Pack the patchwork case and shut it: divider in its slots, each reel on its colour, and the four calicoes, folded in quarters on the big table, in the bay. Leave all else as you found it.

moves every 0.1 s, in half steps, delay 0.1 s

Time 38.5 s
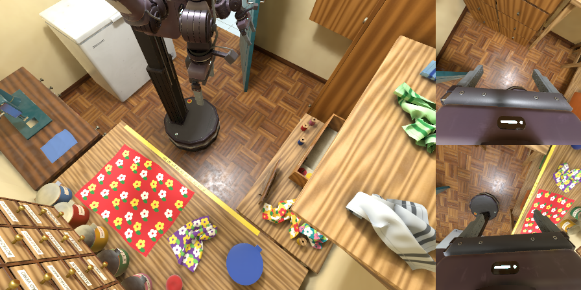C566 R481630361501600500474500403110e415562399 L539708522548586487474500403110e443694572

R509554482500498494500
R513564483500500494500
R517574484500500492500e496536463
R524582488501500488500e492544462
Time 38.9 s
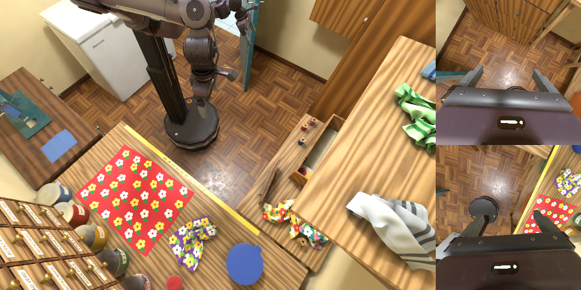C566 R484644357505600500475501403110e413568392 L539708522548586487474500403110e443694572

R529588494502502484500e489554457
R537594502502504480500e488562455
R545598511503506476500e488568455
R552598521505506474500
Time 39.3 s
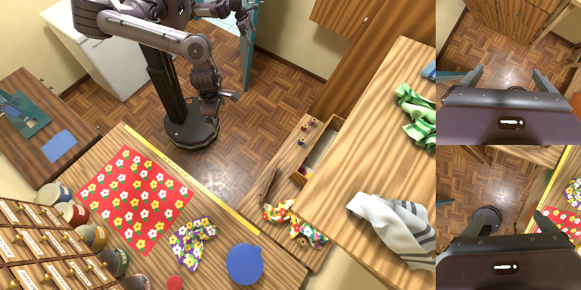C566 R491662355515599501474505404110e411579383 L539708522548586487474500403110e443694572

R560594530504506470500
R567590536502506465500
R572582539498506462500
R573570542495504459500
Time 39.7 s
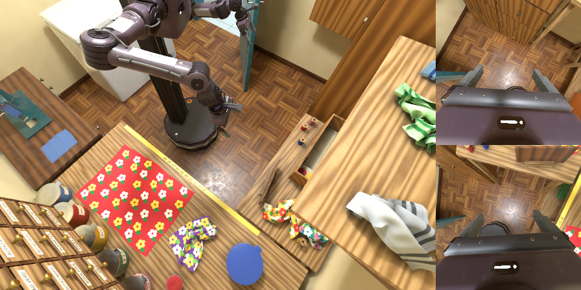C566 R504684360536593503472515405110e408598374 L539708522548586487474500403110e443694572

R575558544491506458500
R574546546487508459500
R567536544481510464500e494616498
R557526541478512467500e500612508
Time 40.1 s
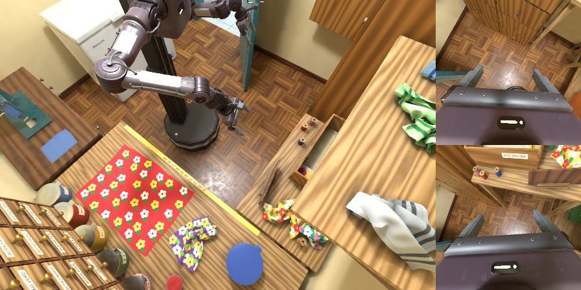C566 R523699371565576494472517406110e406619371 L539708522548586487474500403110e443694572

R550516543477516473500e506606514
R533514545478522481500e510604522
R522508548483524487500e515600529
R509510550490526493500e515596535
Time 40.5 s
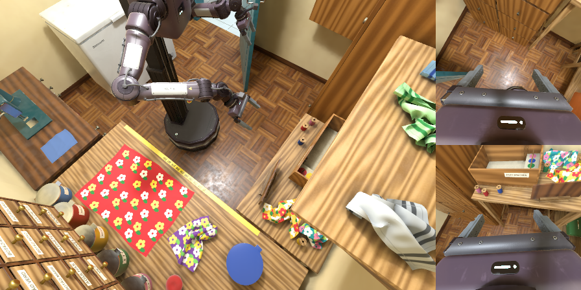C566 R533703380575561473461508408110e407643374 L539708522548586487474500403110e443694572

R499510556494528498500e518590540
R489512561498526506500e523582544
R480514563503524511500e524574546
R475514568508522517500e526566547
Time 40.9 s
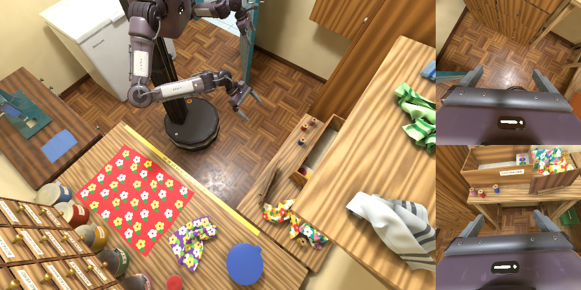C566 R532706392567561457443505418110e411662382 L539708522548586487474500403110e444694572

R470512570509520519500e526560547
R467512574511516520500
R464512575515512521500
R467508572515508519500e520540545
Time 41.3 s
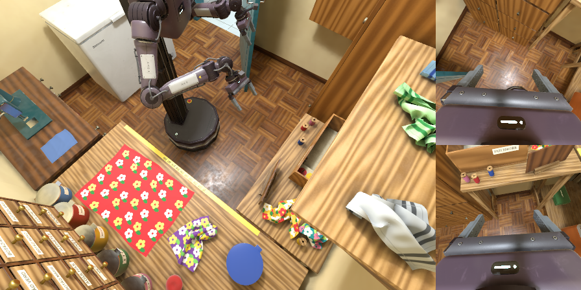C566 R526709406553572454433502426110e416675392 L539708522548587487474500403110e444694572

R467506565515506519500e520534539
R470504560514502518500e519528535
R475502553512500516500e516522532
R480500542509502511500e514516525
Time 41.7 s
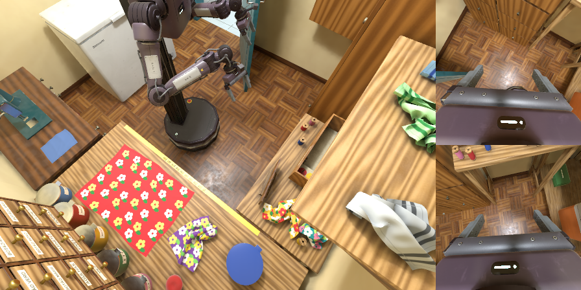C566 R519711422538584462430500429110e420683401 L539708522548586487474500403110e444694572

R484498533508502508500e511512520
R488498520507500506500e507508512
R493500509e504506507
R497500503e501504502
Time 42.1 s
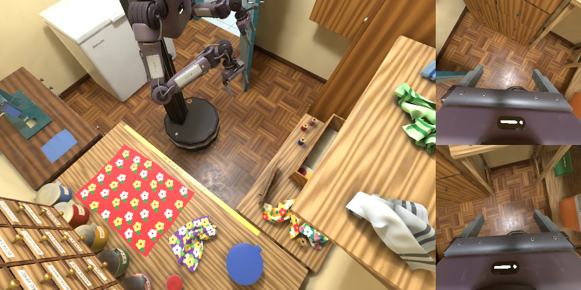C566 R516711428533588467429500429110e422685405 L539708522548586487474500403110e443694572

Re501502502
hold
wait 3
R496498501
hold
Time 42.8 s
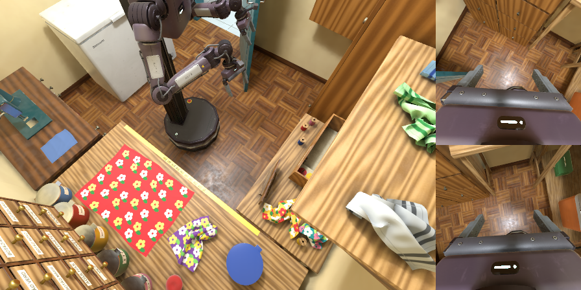C566 R516711428533588467429500429110e422685405 L539708522548586487474500403110e444694572

R498498501
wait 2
B501499499
R498498501 B505498498
B511495495
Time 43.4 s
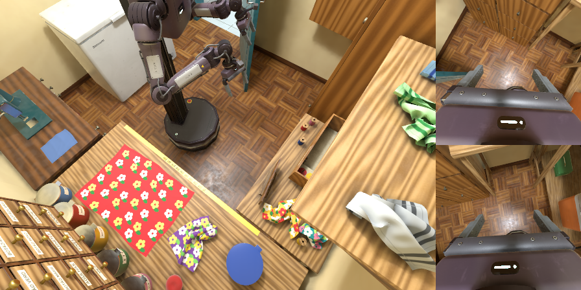C566 R516711428533588467429500430110e422685405 L540708522548586487474500404110e444694572

B517492492
B522490490
B528488488
B532485485
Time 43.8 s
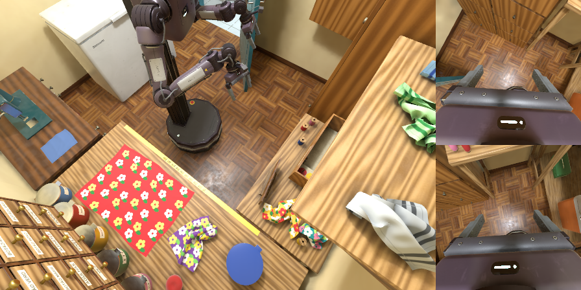C566 R521711420532588466427500431110e426685400 L547708513548586485471500404110e451694566

B536482483
B540481481
B544479479
B548477478
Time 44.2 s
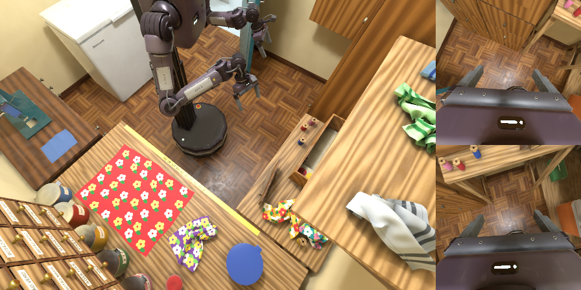C566 R530710402530588464424500435110e434685388 L561708494547586483466500406110e468694553

B551476477
B552475476
B554474474
L496498501 B555473474
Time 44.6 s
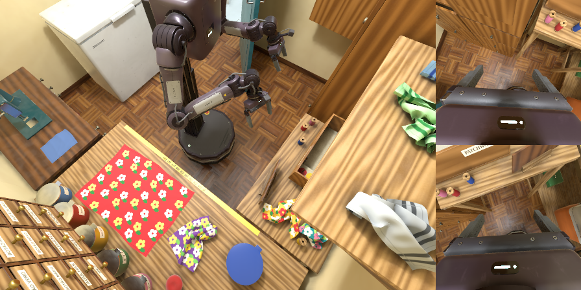C566 R542711377527588462419500441110e444685371 L580708466546587479459500409110e490694533

B556473474
B555473474
B555474474
B554474475
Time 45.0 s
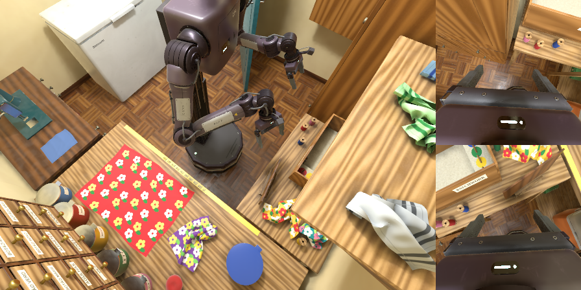C566 R551711349524588460415500448110e453685351 L596708435544587476452500412110e512694509

B552475476
B550476477
B548478477
B544479479
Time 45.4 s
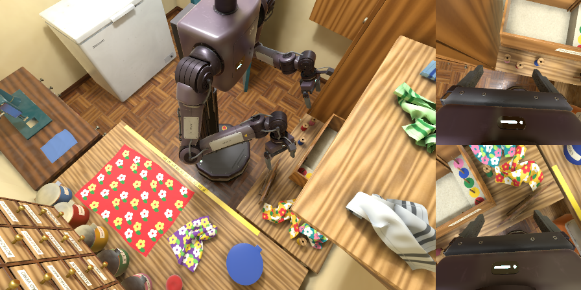C566 R559711323521588458411500455110e461685331 L610708405542587473445500416110e532694485

B540481481
B536483483
L497498503500500500500 B532485485
B527487488
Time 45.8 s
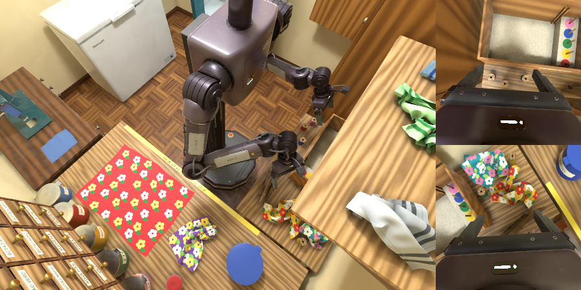C566 R563711302519588457408500460110e466685316 L619708381540587470441500419110e546694465

B522490490
B517492492
B511495495
B505498498
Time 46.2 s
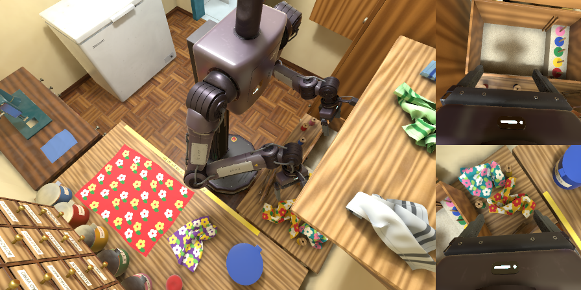C566 R564711291518588457407500462110e468685307 L623708368539587469438500421110e553694453

hold
L498498506
hold
hold
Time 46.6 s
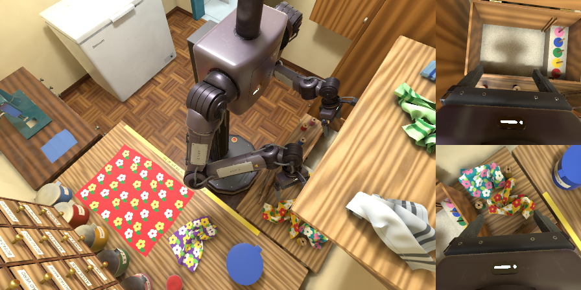C566 R564710292518588457407500463110e468685306 L623708369539587469438500421110e554694452

hold
hold
hold
hold
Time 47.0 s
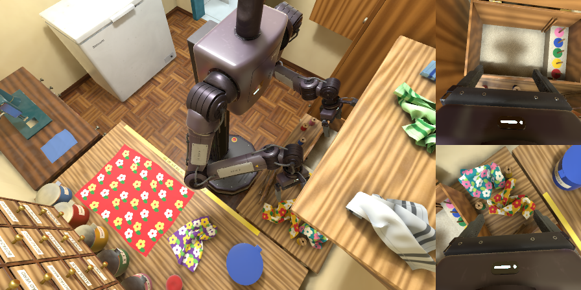C566 R565711291517588457407500463110e469685306 L623708368539587469438500421110e554694451

R496502507500506500496
R493506510502512501486
R487510515504516501500
R484514520506522500475
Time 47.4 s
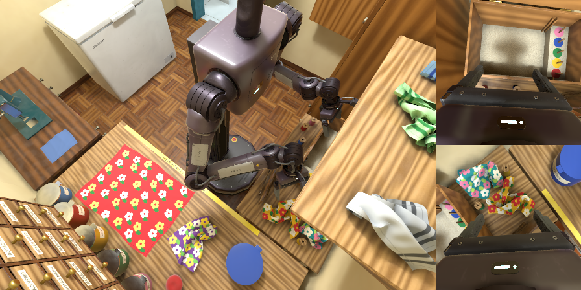C566 R564712292515589457405500468108e469685305 L623708368539587469438500421110e554694451

R483516524508528500500
R482516528508530500487
R479518529508532500500
R480518528508532500488
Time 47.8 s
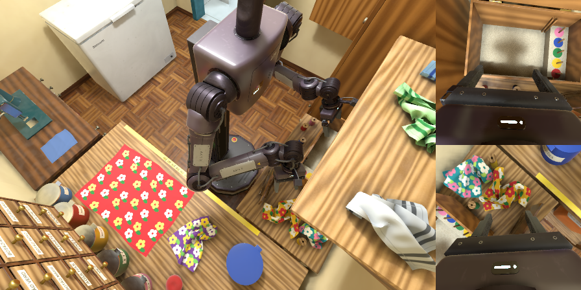C566 R560715298506591460401501489073e471684304 L623708368539587469438500421110e554694451

R479520529508530500500
R479520531508530502489
R479520531508532502500
R480516528508532500495
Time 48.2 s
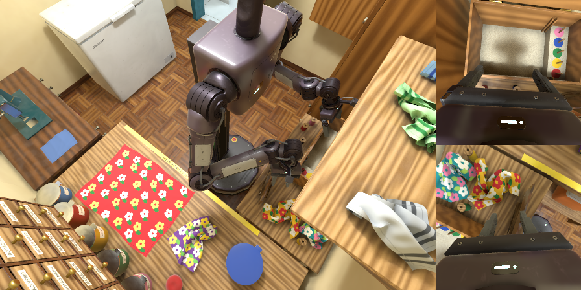C566 R555720304495594465401500514050e472685305 L623708368539587469438500421110e554694451

R481514524509530498500
R482512518507530498496
R484510514507528498500
R486510513507522498500
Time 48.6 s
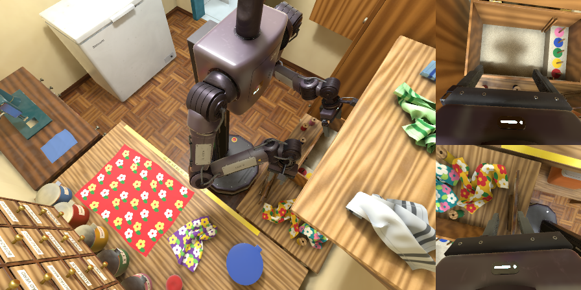C566 R552723308489596473407500537041e472686307 L623708368539587469438500421110e554694451

R488508511505516497500
R492504508502512499500
hold
hold
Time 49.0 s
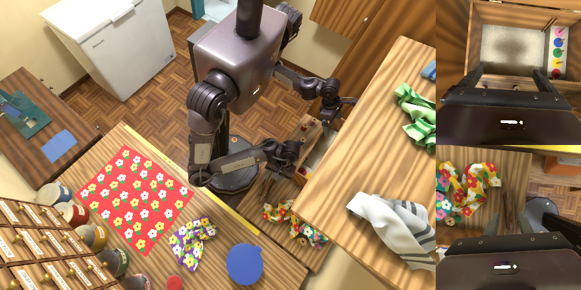C566 R550725310487597477412500547041e471687309 L623708368539587469438500421110e554694451

hold
R498506501500500500496
R498512501500500500491
R497520503
R496528505501500498488
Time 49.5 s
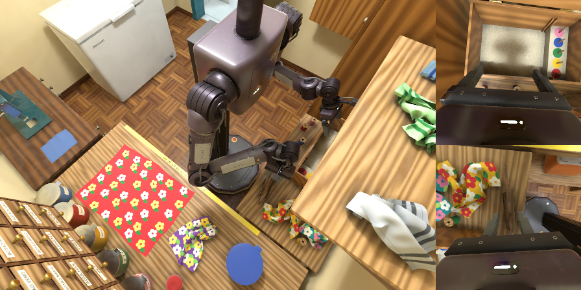C566 R550726310487597477412500547041e471687309 L623708368539587469438500421110e554694451

R497534503
R497538503
R497534503
R498528501
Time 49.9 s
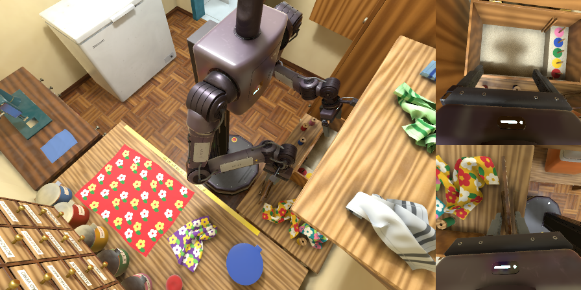C566 R549734311488597478412500548029e469688312 L623708368539587469438500421110e554694451

R498520499
R498512501
R499506502
hold
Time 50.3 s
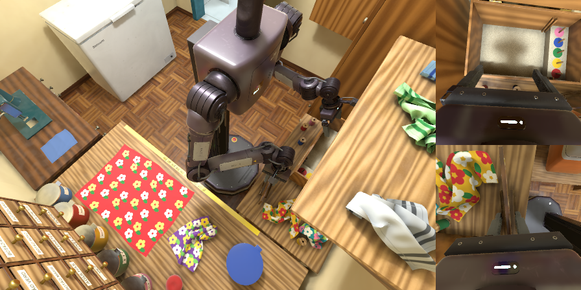C566 R549739311488597478412500547029e468689314 L623708368539587469438500421110e554694451

hold
hold
R498498499498500499471
hold
hold
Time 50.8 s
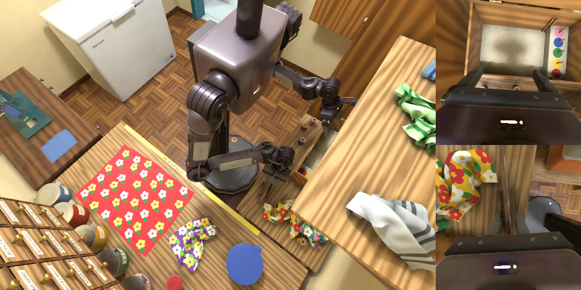C566 R549739311488597477412500547029e468689314 L623708368539587469438500421110e554694451

hold
hold
hold
hold
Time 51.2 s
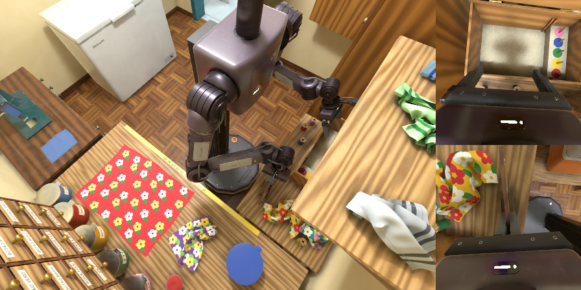C566 R549739311488597477412501547006e468689314 L623708368539587469438500421110e554694451

hold
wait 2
R499490502
R499480504
R498470501
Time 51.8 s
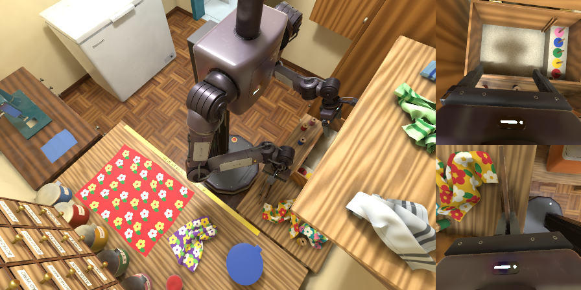C566 R549738311488597477412501547005e469689313 L623708368539587469438500421110e554694451

R498462501502498501500
R502460501502496501500
R505462497499492502500
R510464493499482502500
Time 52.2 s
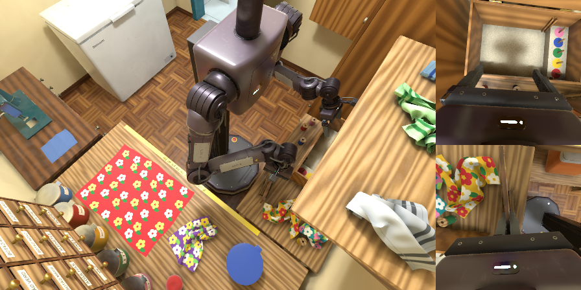C566 R550730311488597477411500545005e469688311 L623708368539587469438500421110e554694451

R515468490500472500500
R520472489501468498500
R520476487500468500500
R520478487500468500500
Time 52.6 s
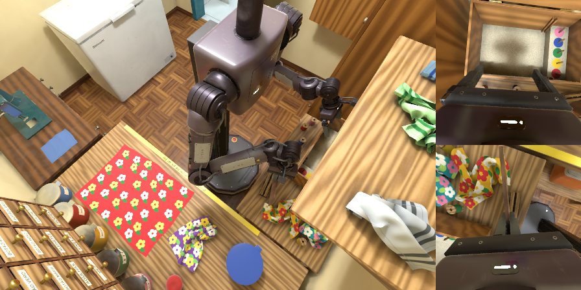C566 R553724308493597476403500525005e471688310 L623708368539587469438500421110e554694451

R522478488498468499500
R524478488498468499500
R524476488500468500500
R527476491500468500500
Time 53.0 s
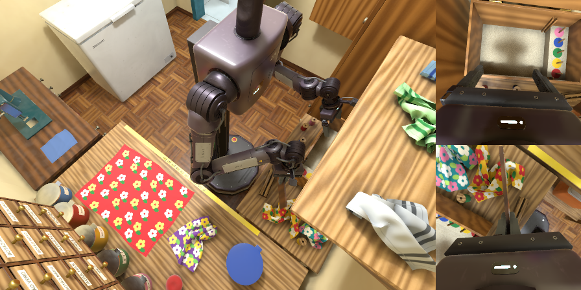C566 R559719305499597474400500501005e473689311 L623708368539587469438500421110e554694451

R529478494500468500500
R534480497501468498500
R537482500501468498500
R541480501500468500500
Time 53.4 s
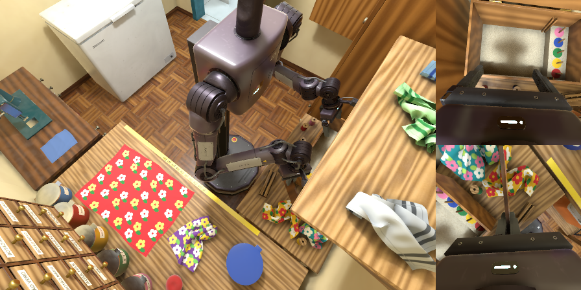C566 R566715304506597475403500476005e478691315 L623708368539587469438500421110e554694451

R543478502498466499500
R543480502498466499500
R545480502500468500500
R546480505500468500500
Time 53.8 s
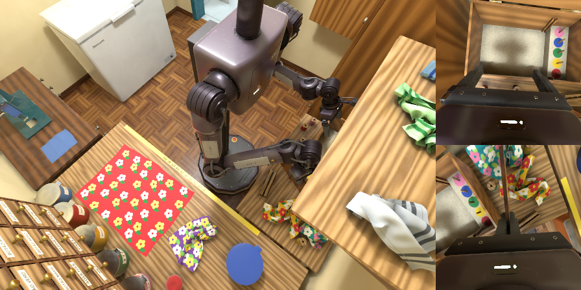C566 R575711304512597477411500454005e486692318 L623708368539587469438500421110e554694451

R548480507501470498500
R551486512501476498500
R553492519500482500500
R557496525500486500500
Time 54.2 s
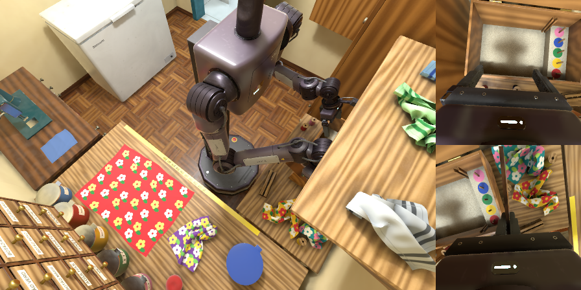C566 R588707306517597481424500434005e496693323 L623708368539587469438500421110e554694452

R561498528500488500500
R560498530501490498500
R560498530501490498500
R560498530500490500500
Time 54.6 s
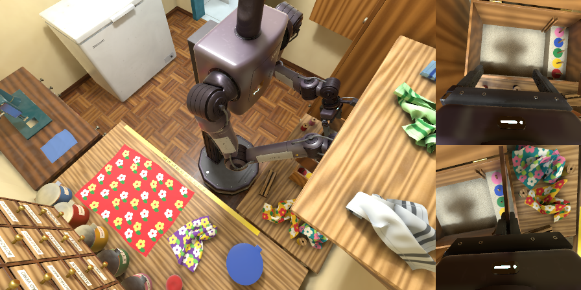C566 R602707312518597482431500428005e507690325 L623708368539587469438500421110e554694452

R560498530500490500500
R553498525501490498500
R542498522501492498500
R529498514499494498500
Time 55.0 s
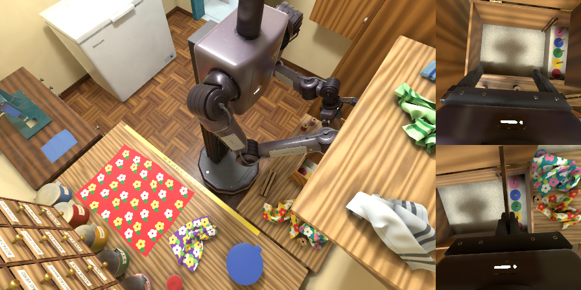C566 R614707317519597484436500423005e518686328 L623708368539587469438500421110e554694452

R518498509
R507498504500498500500
R499498502
hold
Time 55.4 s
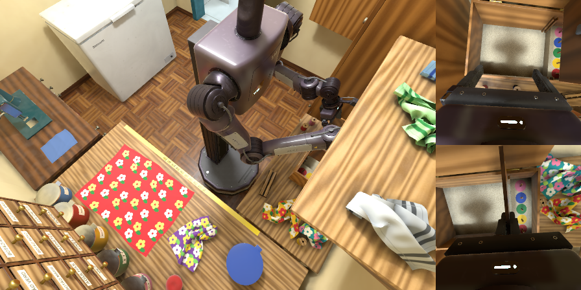C566 R619708320520597484438499421005e522684329 L623708368539587469438500421110e554694452

hold
hold
hold
R495498496
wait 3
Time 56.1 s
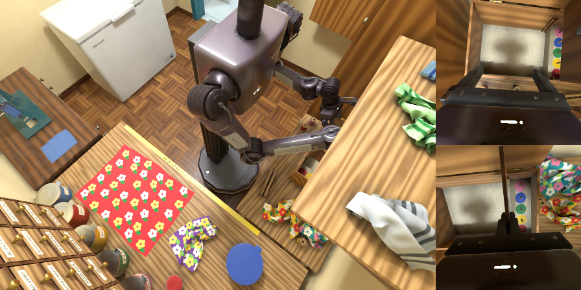C566 R619708319520597484438499421005e522684329 L623708368539587469438500421110e554694452

R498500501
R498506501501500498500
R498510499
R496510499501500498500
R496508499
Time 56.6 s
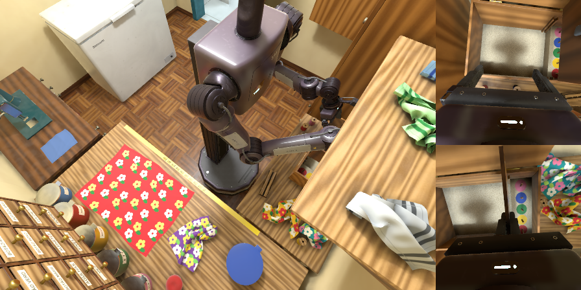C566 R619709319520597484438500421005e522685330 L623708368539587469438500421110e554694452

R498508499
R498508501
R496510501
R496510499
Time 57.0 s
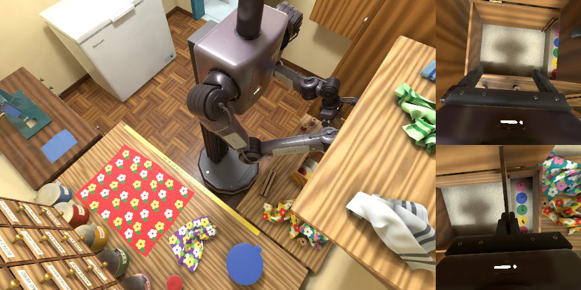C566 R619711319521596484438500421005e521685330 L623708368539587469438500421110e554694452

R496510499
R498508501
R498508501
R498508501
